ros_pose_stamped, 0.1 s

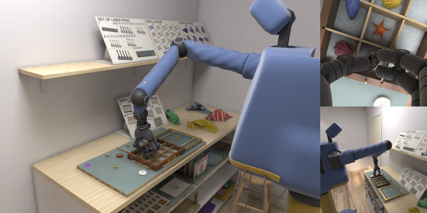R 662 14 71, -2 -24 -97, -99 -16 6, 10, tips 0 -18 159, 15 14 160, -15 14 160. Base. Camera -80 1105 772, 50 -81 -30, -85 -53 3
pose: {position: {x: 0.6620, y: 0.0137, z: 0.0707}, orientation: {x: 0.758, y: -0.641, z: 0.070, w: 0.096}}
gripper: {position: 0.0097}
thumb: {thumb_x: 0.0000, thumb_y: -0.0179, thumb_z: 0.1586}
index: {index_x: 0.0152, index_y: 0.0145, index_z: 0.1595}
middle: {middle_x: -0.0152, middle_y: 0.0143, middle_z: 0.1602}
base: {forward: 0.0000, left: 0.0000, turn_left: 0.000}

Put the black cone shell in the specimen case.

pose: {position: {x: 0.6629, y: 0.0110, z: 0.0645}, orientation: {x: 0.757, y: -0.643, z: 0.069, w: 0.096}}
gripper: {position: 0.0000}
thumb: {thumb_x: 0.0000, thumb_y: -0.0157, thumb_z: 0.1568}
index: {index_x: 0.0152, index_y: 0.0134, index_z: 0.1590}
middle: {middle_x: -0.0152, middle_y: 0.0120, middle_z: 0.1588}
